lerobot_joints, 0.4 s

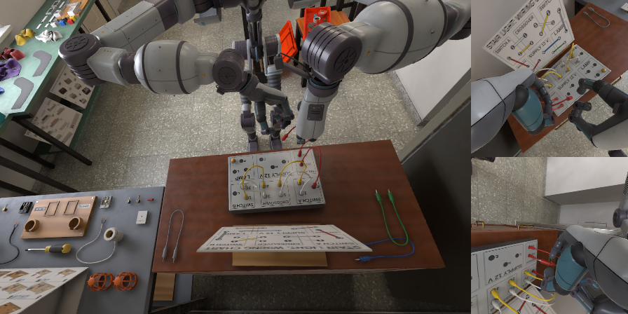R joints 119 45 -96 127 77 -42 -55, 615 36 211, 71 21 -67, -51 82 -28, 15, tips 24 32 134, 26 80 135, 9 55 93. L joints 114 42 -77 108 87 -98 55, 639 102 258, -49 9 -87, -86 15 49, 0, tips 24 -48 134, 29 -65 136, 9 -56 79. Torso joints 462. Base. Camera 1030 -27 799, -49 -12 -86, 3 99 -16
{"right_j1.pos": 119.1, "right_j2.pos": 45.0, "right_j3.pos": -95.8, "right_j4.pos": 126.9, "right_j5.pos": 76.7, "right_j6.pos": -42.4, "right_j7.pos": -55.1, "right_grip.pos": 12, "right_thumb_x.pos": 24.3, "right_thumb_y.pos": 32.2, "right_thumb_z.pos": 133.8, "right_index_x.pos": 26.4, "right_index_y.pos": 80.0, "right_index_z.pos": 135.4, "right_middle_x.pos": 8.7, "right_middle_y.pos": 54.6, "right_middle_z.pos": 92.6, "left_j1.pos": 114.0, "left_j2.pos": 41.7, "left_j3.pos": -77.3, "left_j4.pos": 108.0, "left_j5.pos": 86.8, "left_j6.pos": -97.5, "left_j7.pos": 55.3, "left_grip.pos": 0, "left_thumb_x.pos": 23.8, "left_thumb_y.pos": -47.9, "left_thumb_z.pos": 133.9, "left_index_x.pos": 28.9, "left_index_y.pos": -64.8, "left_index_z.pos": 135.9, "left_middle_x.pos": 9.0, "left_middle_y.pos": -55.9, "left_middle_z.pos": 78.8, "t1.pos": 462.2, "forward.pos": 0.0, "left.pos": 0.0, "turn_left.pos": 0.0}

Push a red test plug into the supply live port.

{"right_j1.pos": 117.1, "right_j2.pos": 41.0, "right_j3.pos": -96.6, "right_j4.pos": 124.2, "right_j5.pos": 68.2, "right_j6.pos": -42.0, "right_j7.pos": -45.5, "right_grip.pos": 5, "right_thumb_x.pos": 24.4, "right_thumb_y.pos": 37.8, "right_thumb_z.pos": 133.1, "right_index_x.pos": 27.3, "right_index_y.pos": 71.9, "right_index_z.pos": 135.5, "right_middle_x.pos": 8.8, "right_middle_y.pos": 54.6, "right_middle_z.pos": 92.7, "left_j1.pos": 114.0, "left_j2.pos": 41.6, "left_j3.pos": -77.3, "left_j4.pos": 108.1, "left_j5.pos": 86.9, "left_j6.pos": -97.6, "left_j7.pos": 55.4, "left_grip.pos": 0, "left_thumb_x.pos": 25.2, "left_thumb_y.pos": -57.9, "left_thumb_z.pos": 128.8, "left_index_x.pos": 29.8, "left_index_y.pos": -56.6, "left_index_z.pos": 130.7, "left_middle_x.pos": 9.0, "left_middle_y.pos": -55.9, "left_middle_z.pos": 78.9, "t1.pos": 462.1, "forward.pos": 0.0, "left.pos": 0.0, "turn_left.pos": 0.0}
